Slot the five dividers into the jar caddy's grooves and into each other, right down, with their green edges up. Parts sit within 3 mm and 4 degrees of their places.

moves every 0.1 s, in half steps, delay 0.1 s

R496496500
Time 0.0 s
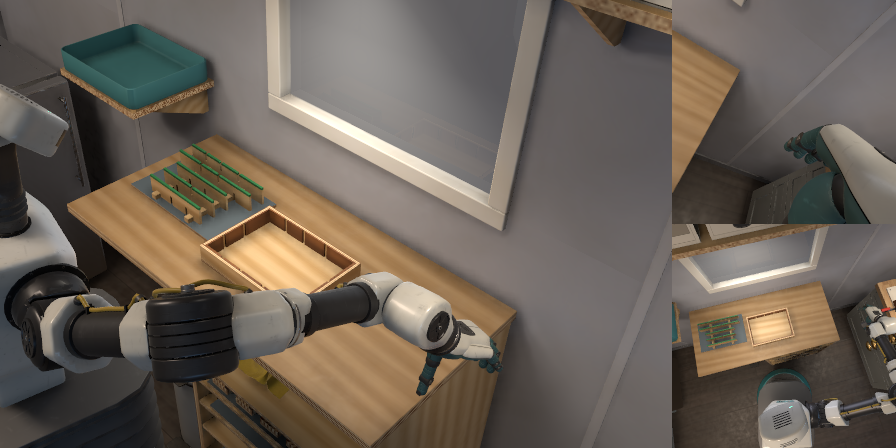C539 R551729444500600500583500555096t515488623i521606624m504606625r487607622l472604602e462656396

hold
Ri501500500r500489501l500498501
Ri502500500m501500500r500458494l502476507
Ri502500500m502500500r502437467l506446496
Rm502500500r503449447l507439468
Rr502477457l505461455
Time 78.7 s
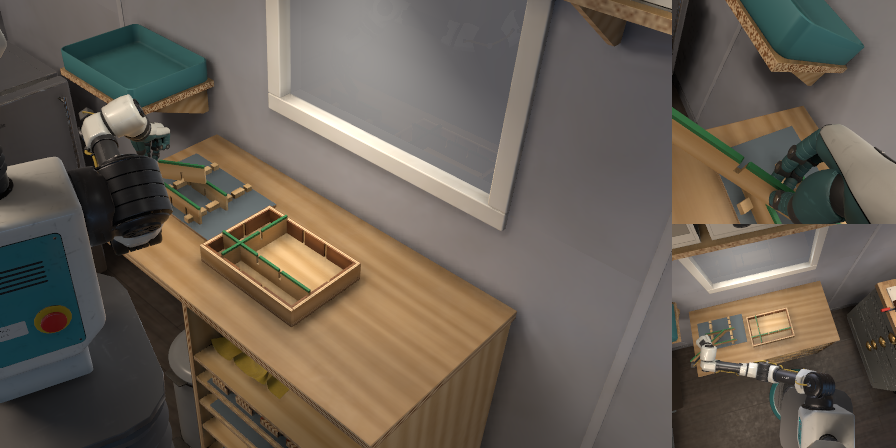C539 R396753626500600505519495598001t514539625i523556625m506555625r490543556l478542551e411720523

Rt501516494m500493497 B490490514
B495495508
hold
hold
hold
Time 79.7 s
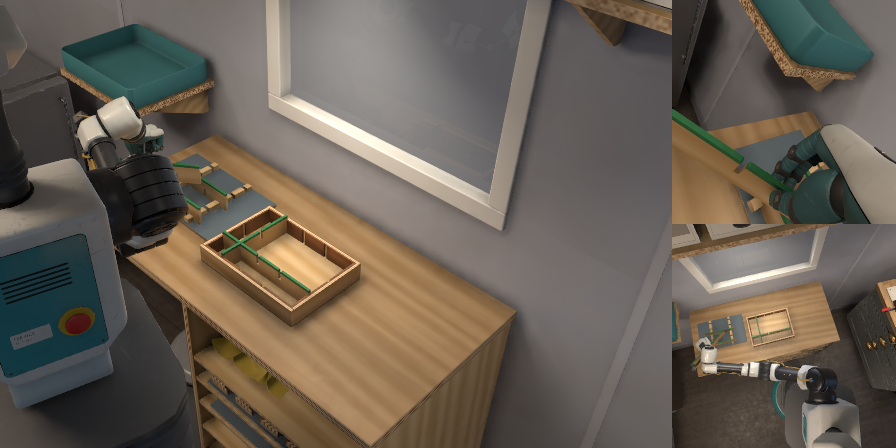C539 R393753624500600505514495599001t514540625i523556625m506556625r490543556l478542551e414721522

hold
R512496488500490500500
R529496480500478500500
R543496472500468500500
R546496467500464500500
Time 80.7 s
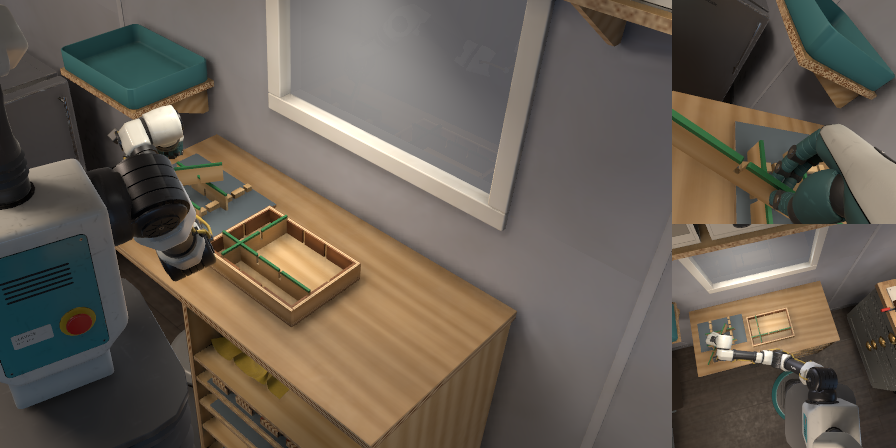C539 R408753615499600505473495596001t514540625i523556625m506556625r490543556l478542551e438729516

R547496465499460502500
R547496465500462500500
R546494467500462500500
R546494467499460502500
R546496467499460502500
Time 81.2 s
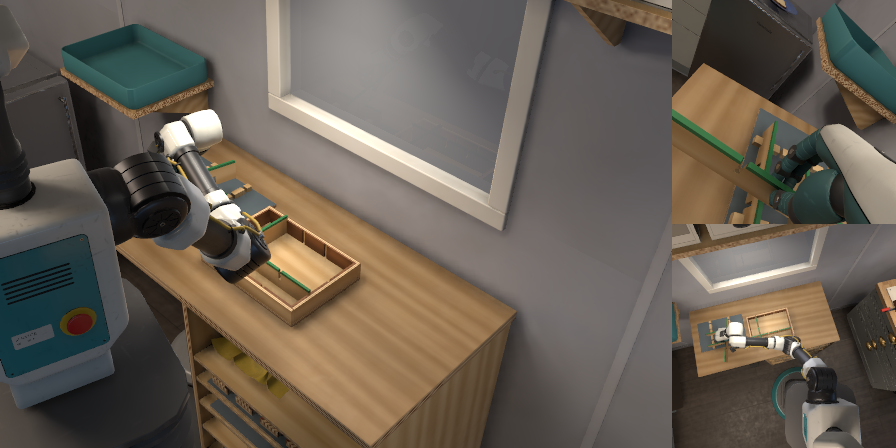C539 R420753607498600504442495581001t514540625i523556625m506556625r490543556l478542551e463726513

R547498465499460502500
R546496467499462502500
R546496467500462500500
R548496468500460500500
R546496467499460502500
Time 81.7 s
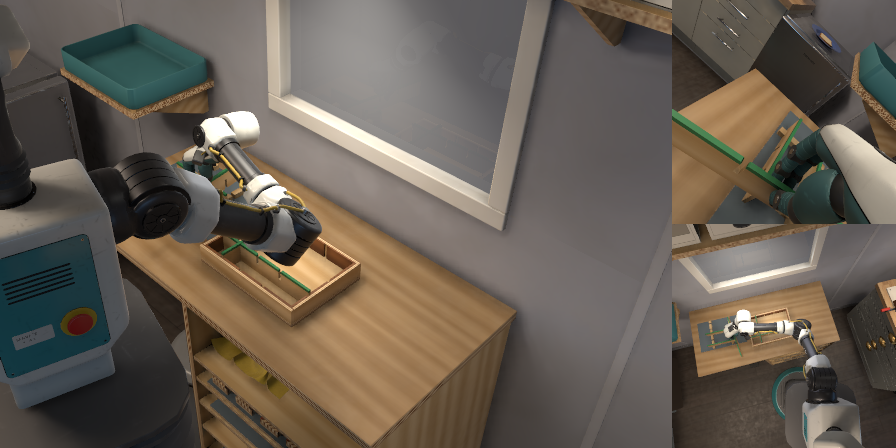C539 R432753598496600503417495556001t514540625i523556625m506556625r490543556l478542551e485712512

R546496467499462502500
R546496467500462500500
R546496467500460500500
R547496465498460499500
R547498465497460501500
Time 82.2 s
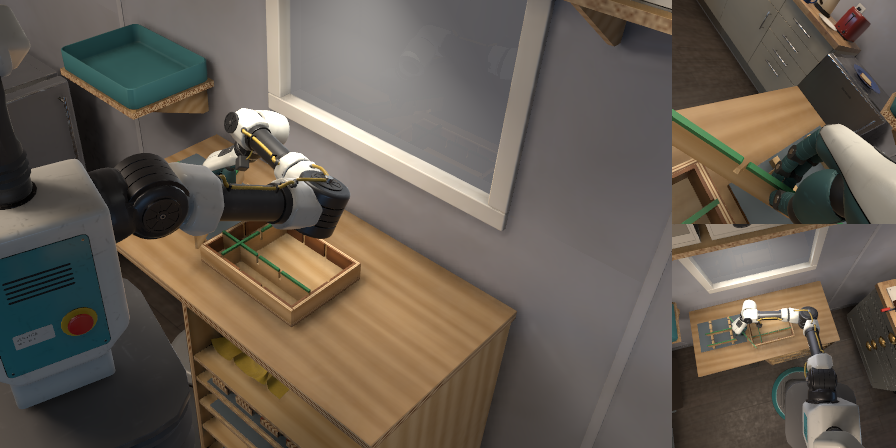C539 R444753591495600502403495524001t514540625i523556625m506556625r490543556l478542551e497696512

R546496467499460502500
R546496467500460500500
R547496465500460500500
R547498465498460499500
R546496467498460499500
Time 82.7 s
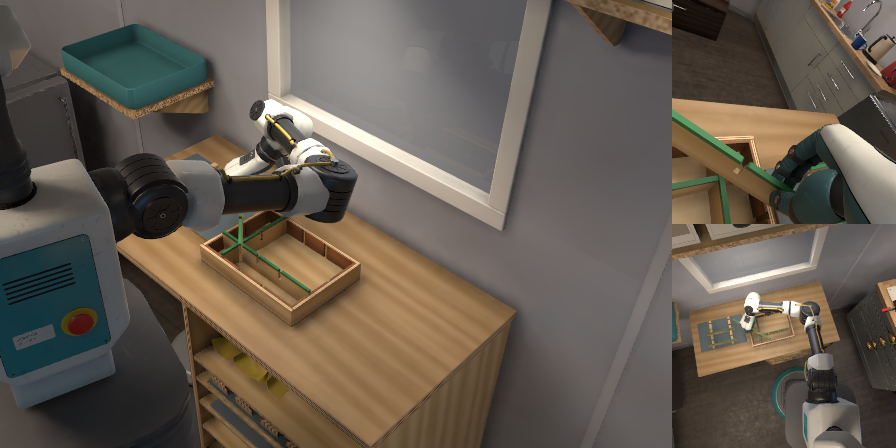C539 R457753582495600499401495489001t514540625i523556625m506556625r490543556l478542551e500689513

R546496467500460500500
R544496466500460500500
R544496466498460499500
R546496467499460497500
R544496466500462500500
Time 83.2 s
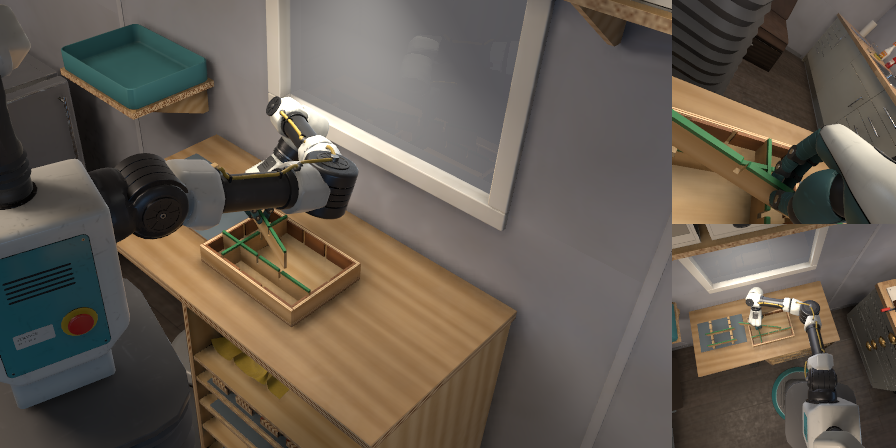C539 R469753574495600497411495455001t514540625i523556625m506556625r490543556l478542551e500688513

R543496468500464500500
R539498470500468500500
R529504475499474497500
R518510483499482497500
R506508490
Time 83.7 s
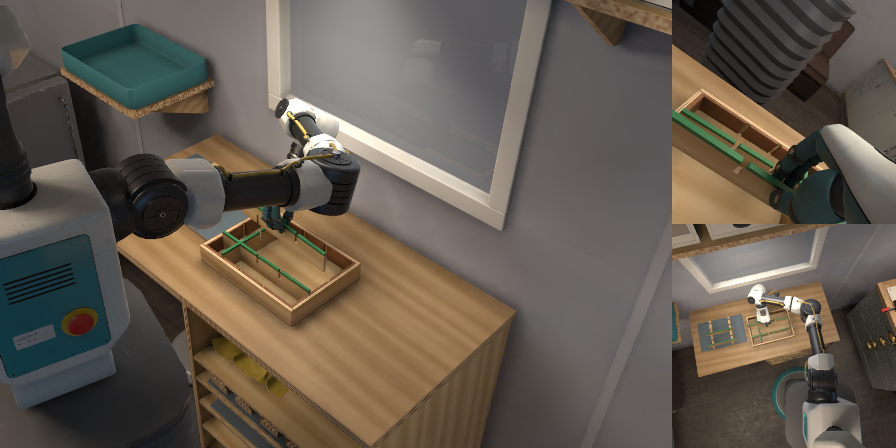C539 R480754567496600496428495431001t514540625i523556625m506556625r490543556l478542551e501686513

R503502495500496500500
R499498497
hold
hold
hold
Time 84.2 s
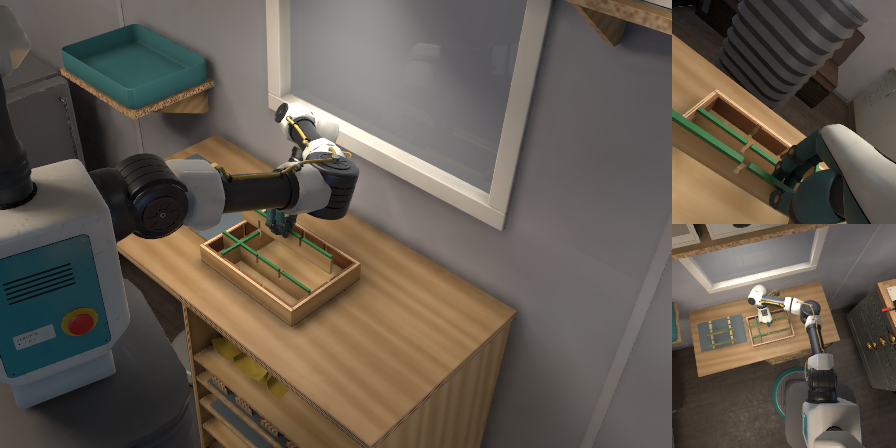C539 R481756566497600496431495428001t514540625i523556625m506556625r490543556l478542551e500688512

R497498498500502500500
R496500500
R496506500
R497510498
R499512497
R498512499
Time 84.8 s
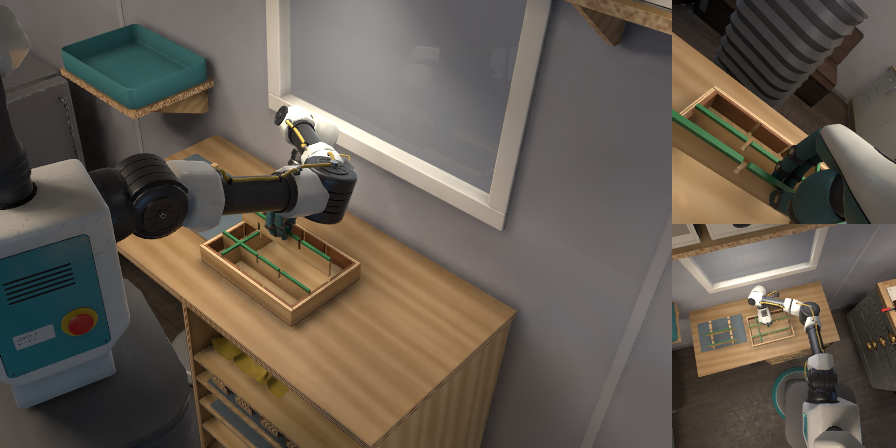C539 R480758567497600496431495428001t514540625i523556625m506556625r490543556l478542551e499690513

hold
hold
R498496496
hold
hold
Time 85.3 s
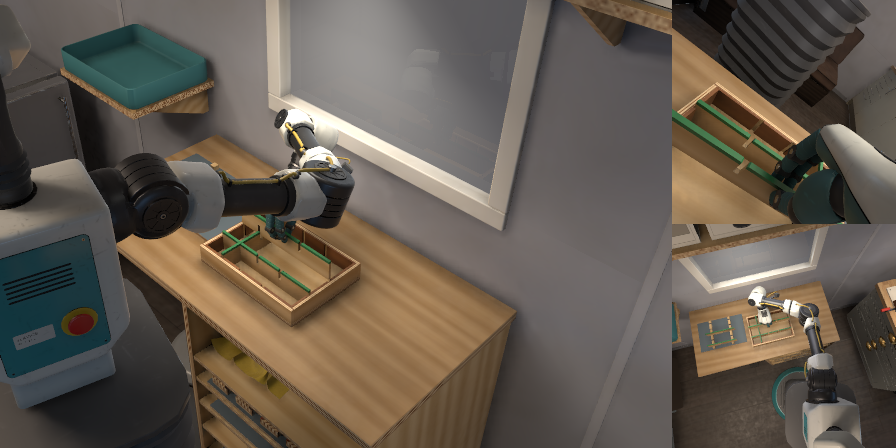C539 R480759567497600496431495428001t514540625i523556625m506556625r490543556l478542551e498693513

R499498497
R499500497503500499500
R498506496
R498510496
hold
hold
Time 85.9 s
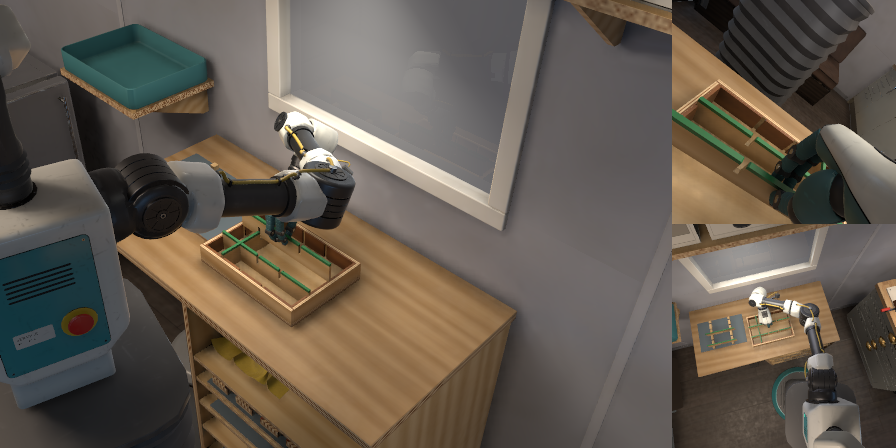C539 R480761567497600497431496428001t514540625i523556625m506556625r490543556l478542551e498693512

hold
R498504499500502500500
R498512499
R498520499499500502500
R499522497
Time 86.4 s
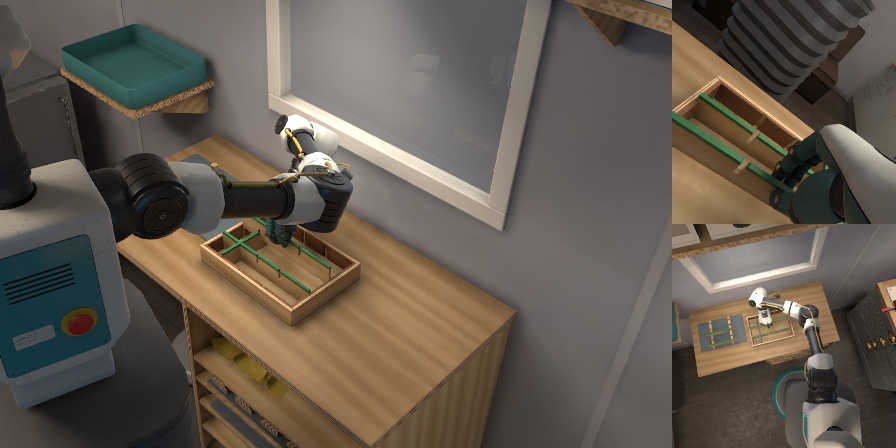C539 R480763567497600497430495429001t514540625i523556625m506556626r490543556l478542551e497695512

R498522496
R495520497
R497516498
R497512498
hold
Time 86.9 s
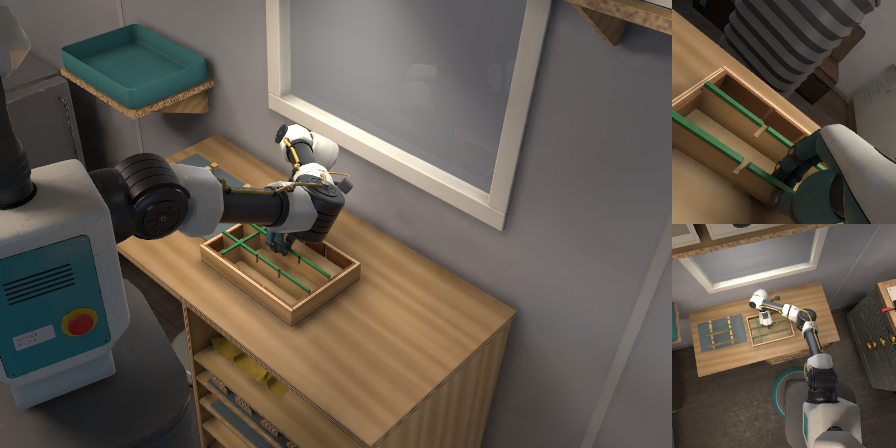C539 R480769567496600497430495428001t514540625i523556625m506556626r490543556l478542551e493701513

hold
Rt500511496i499493497m500494497
Rt500504499i500498499m500498499
R498498499t500499500i500501500m500501500
Rt500497500i500504500m500504500
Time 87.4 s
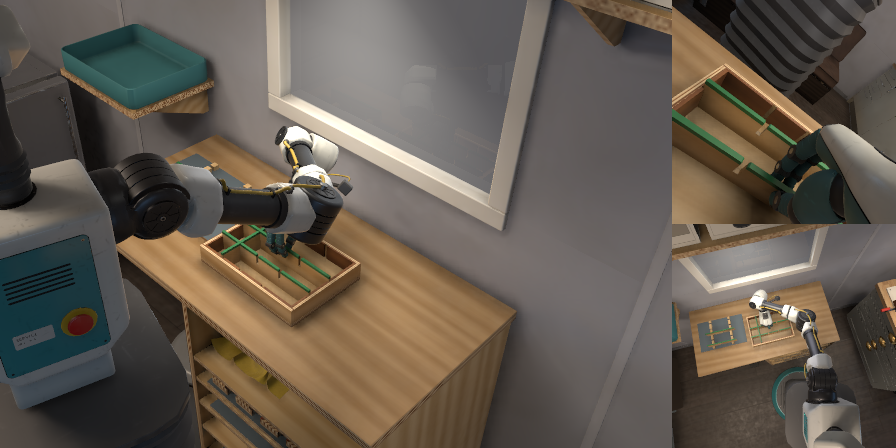C539 R480770567496600497430495428002t514539625i523556625m506556626r490543556l478542551e493702513

Rt500495500i500505500m500505500
Rt500492499i500507500m500507500r500498504l500500503
Rt501495499i500503500m500503500l500499503
Rr500498507l501498506
Rr500500504l500499504
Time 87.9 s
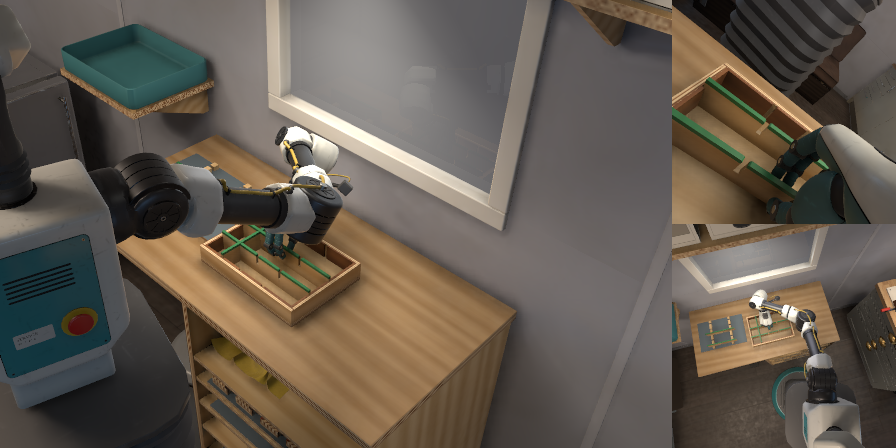C539 R480770567496600496430495428016t515531624i523563625m506563626r490541559l478541554e493702513

Rr500500502l500500503
R499488497r500500502l500500502
R499462497
R494436499500502500500r500500502
R480424506500510500500r500500502l500500501
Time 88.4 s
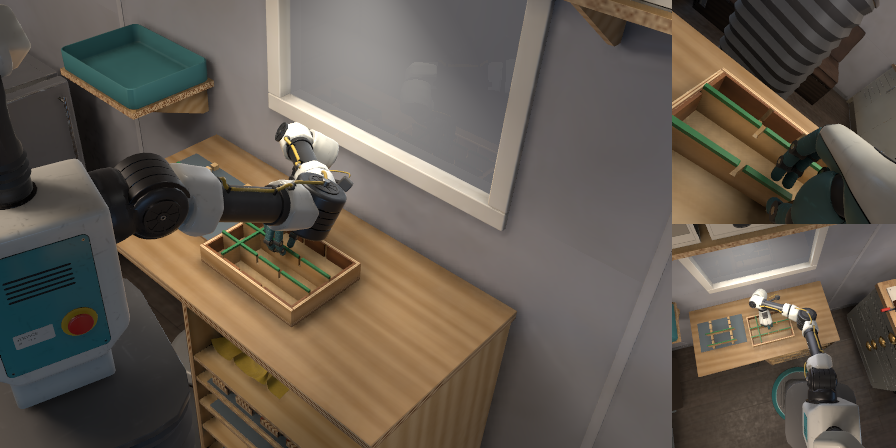C539 R480766567496600497430495428016t515531624i523562625m506562625r490541564l478540558e494700512

R462430517500522500500
R445452525500532500500r500499501
R437480530500536500500l501499501
R435494530500538500500
R436498529500540500500
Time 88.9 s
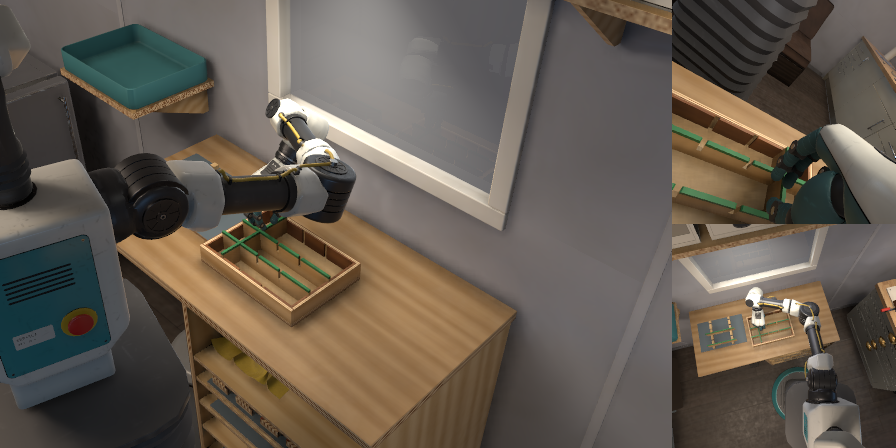C539 R469754573496600497416495446016t515531624i523562625m506562625r490540566l479539560e499690513

R438496525500540500500
R440496522502538501500
R442498518502538501500
R443498517502540501500
R447498517500540500500
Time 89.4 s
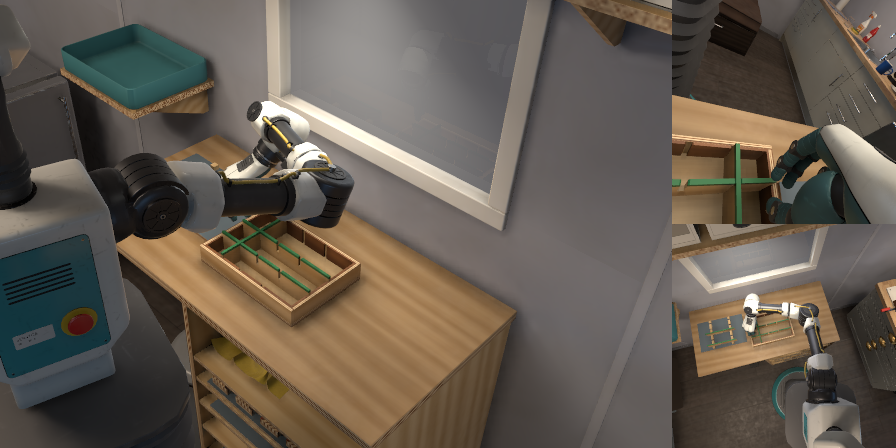C539 R454754579495600499402495478016t515531624i523562625m506562625r490540566l479539560e498693513

R451496515501536498500
R458496512501530498500
R467498508502524501500
R479498504502514501500
R493496500500506500500
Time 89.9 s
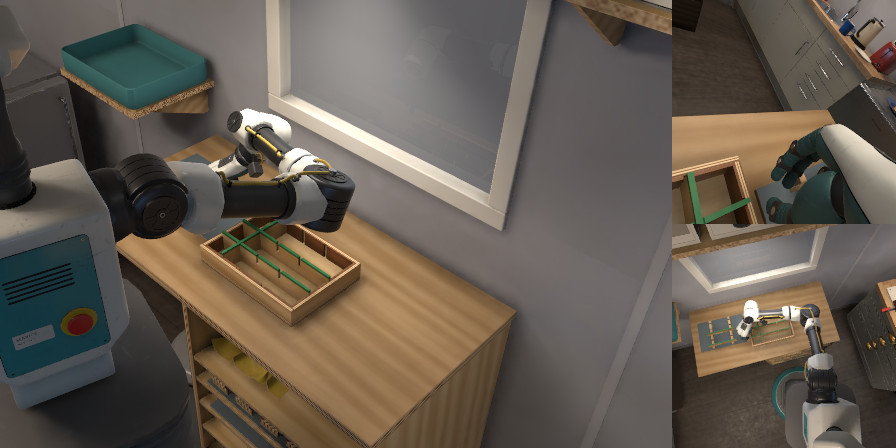C539 R444755583495600500400495505016t515531624i523562625m506562625r490540566l479539560e499694511

hold
hold
hold
B501501498
B506505493
R497498498 B512510485
